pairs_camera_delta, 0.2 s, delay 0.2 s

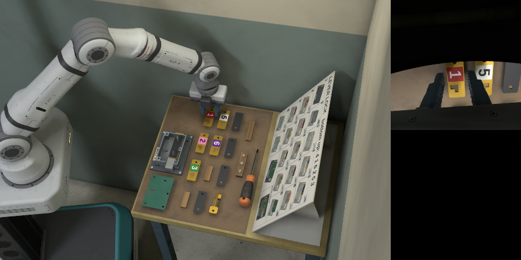R 48 -61 1859, 8 56 83, 97 16 -20, 34. Base. Camera 1544, -8 -55 -83

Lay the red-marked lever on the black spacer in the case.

position x=+1 y=+8 z=+12 rotation rx=+0.1 ry=+0.4 rz=+0.6 | base forward=+0 left=+0 turn_left=+0.0
